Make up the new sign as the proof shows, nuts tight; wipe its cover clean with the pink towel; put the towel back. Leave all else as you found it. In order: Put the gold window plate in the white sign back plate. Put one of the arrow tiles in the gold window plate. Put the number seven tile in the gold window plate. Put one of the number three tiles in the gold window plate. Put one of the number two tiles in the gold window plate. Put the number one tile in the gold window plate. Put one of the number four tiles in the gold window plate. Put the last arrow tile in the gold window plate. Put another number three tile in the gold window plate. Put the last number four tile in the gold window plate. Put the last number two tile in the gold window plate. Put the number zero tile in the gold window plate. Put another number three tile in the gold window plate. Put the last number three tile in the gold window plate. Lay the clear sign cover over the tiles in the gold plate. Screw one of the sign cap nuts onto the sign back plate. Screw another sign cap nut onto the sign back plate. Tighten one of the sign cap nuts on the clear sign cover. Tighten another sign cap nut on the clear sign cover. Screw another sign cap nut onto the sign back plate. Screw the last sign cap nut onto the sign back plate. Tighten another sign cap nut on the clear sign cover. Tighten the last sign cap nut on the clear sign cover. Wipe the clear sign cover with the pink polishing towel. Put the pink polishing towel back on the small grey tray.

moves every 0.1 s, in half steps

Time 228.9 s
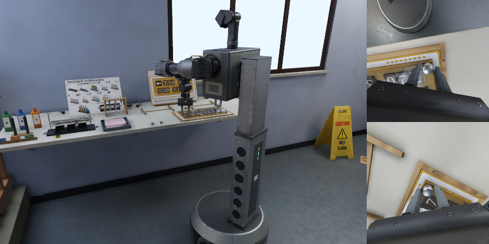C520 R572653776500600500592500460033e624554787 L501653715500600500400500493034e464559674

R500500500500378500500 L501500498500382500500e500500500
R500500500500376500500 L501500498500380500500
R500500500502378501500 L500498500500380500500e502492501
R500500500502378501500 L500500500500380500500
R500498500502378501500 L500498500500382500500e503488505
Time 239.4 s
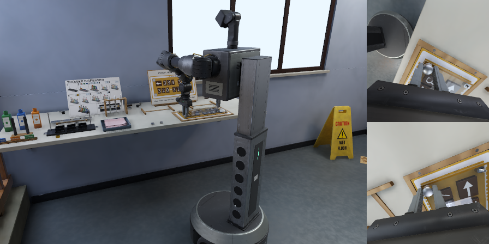C520 R572654776500600500511500401025e624556787 L501654715500600500450500586025e469546678

R498500499500624500500 L500500500500624500500e500502500
R498500499500626500500 L500500500500624500500e502498501
R498500499500624500500 L500500500500624500500e500500500
R498500499500624500500 L500500500500624500500
R498500499500616500500 L500500500500616500500
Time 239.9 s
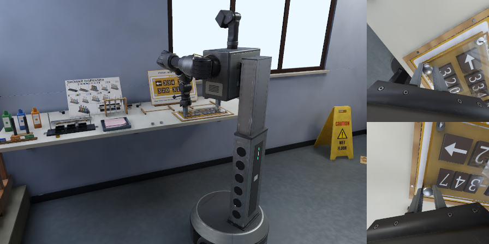C520 R572654776500600500422500438025e625558787 L501654715500600500546500589025e469546679

R498500499500580500500 L500500500500578500500
L501500498500538500500
hold
hold
hold
R497500500500498500510 L500500500500496500510
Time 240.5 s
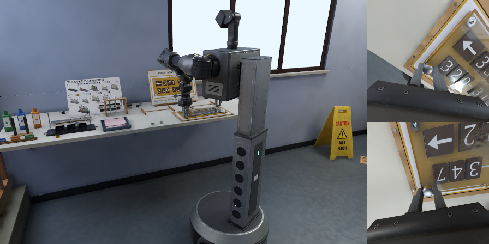C520 R572654776500600500409500459025e625559787 L501654715500600500567500574025e471543680

R497500500500488500508 L500500500500488500508
R498500499500452500500e499492502 L500500500500450500500
R500500500500410500500 L498500499500412500500
R500500500500384500500 L498500499500384500500
R500500500500378500500 L498500499500378500500
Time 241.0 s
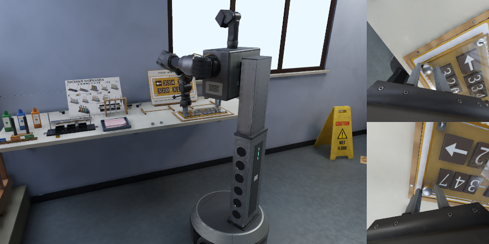C520 R572654776500600500438500422033e625558787 L501654715500600500525500597033e469547678

R500498500500378500500e496490502 L500500500500378500500
R502498501502376501500 L501500498500378500500
R500500500502376501500 L500500500502378501500
R501500498500376500500 L500500500500376500500
R501500498500378500500e496490502 L500500500500378500500
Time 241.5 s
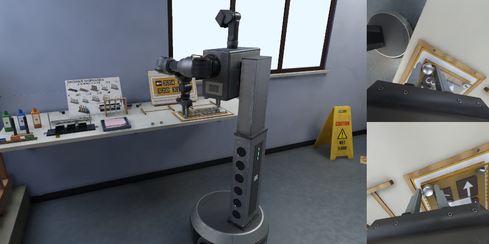C520 R572654776500600500532500405033e624556787 L501654715500600500432500574033e465555676

R500500500500378500500 L500500500500378500500
R500500500500376500500 L498500499500378500500e495524493
R500498500500376500500 L498500499500376500500e498506499
R500498500502376501500 L500500500500376500500
R501500498502378501500 L501500498500378500500e500498500
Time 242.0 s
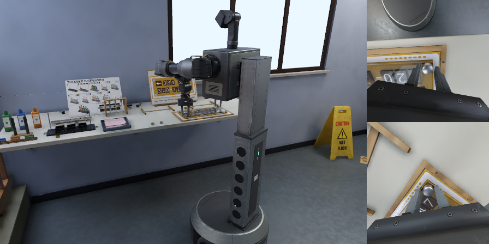C520 R572654777500600500597500477033e624555787 L501654715500600500402500482033e464560674

R501500498502378501500 L501500498500378500500e502498501
R498500499500378500500 L500500500500378500500e502494501
R498500499500376500500 L500500500500376500500e502504501
R500500500500376500500 L500500500500376500500e500498500
R500500500502376501500 L498500499500378500500e500500500
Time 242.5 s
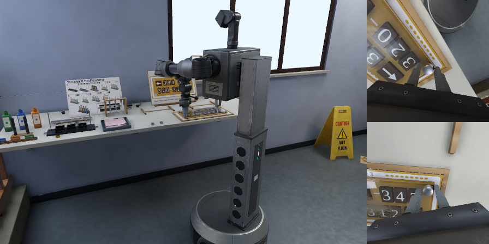C520 R572654776500600500572500570033e623553788 L501654715500600500462500407033e464560674

R500498500502378501500 L500498500500378500500e500496500
R500498500500378500500 L500500500500378500500e502500501
R500498500500378500500 L500500500500378500500e502498501
R500500500500378500500 L500500500500378500500e502500501
R500500500502376501500 L500500500500378500500e502498501
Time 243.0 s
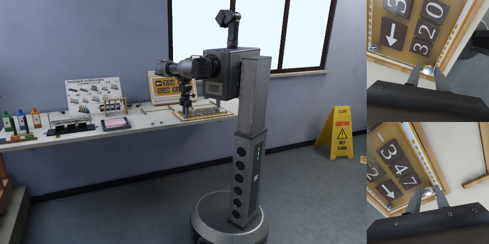C520 R572653776500600500490500599033e622551788 L501654715500600500549500413033e464559674

R500500500500378500500 L501500498500378500500
R501500498500376500500 L498500499500378500500e498500499
R498500499500376500500e492492501 L498500499501376498500
R498500499502384501482 L500500500501384498482
R500500500500420500500 L501500498500418500500
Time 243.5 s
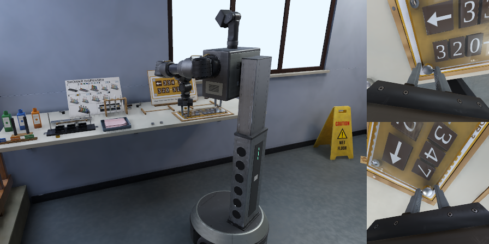C520 R572654776500600500407500536032e621550788 L501654715500600501600500503033e464561674

R501500498500468500500 L501500498500468500500
R500500500500532500500 L500498500500534500500e502486504
R500500500500584500500 L500498500500584500500
R500500500500614500500e500502500 L500498500500612500500
R500498500500620500500 L500498500500618500500e507466511
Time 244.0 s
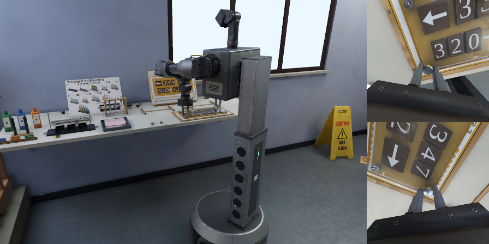C520 R572654776500600500420500560024e621550788 L501654715500600500597500476025e464559674

R500498500500620500500 L500498500500620500500
R500498500500622500500 L500498500500620500500
R501498498500622500500 L500498500500620500500e511468512
R501498498500620500500 L500498500500620503500
R501498498499620502500 L500498500502620501500
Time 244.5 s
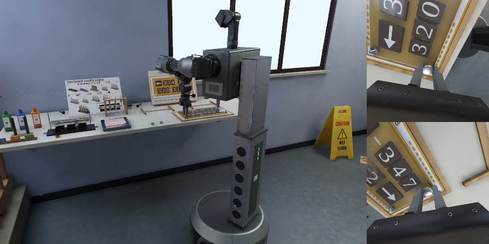C520 R572654777500600500496500600024e622552788 L501654715500600500544500410025e466552677

R501498498499620502500e503504500 L500498500502620501500e519464515
R501498498497622500500 L500498500500620500500e511474509
R500498497497620500500 L500498500500620500500e508482506
R500498497497620500500 L500498500500620500500e497502500
R500498497500622500500 L500498500502620501500
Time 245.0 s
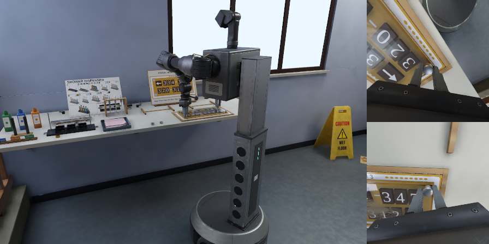C520 R572654777500600500586500551024e623553788 L501654715500600500442500418025e469547678

R500498497500622500500 L501498498502622501500e497500500
R500498497500622500500 L501498498502622501500e500498500
R500498497499622502500 L501498498500622500500e497500500
R500498497499624502500 L501498498500624500500e497502500
R498498499499624502500 L501498498500622500500e500498500
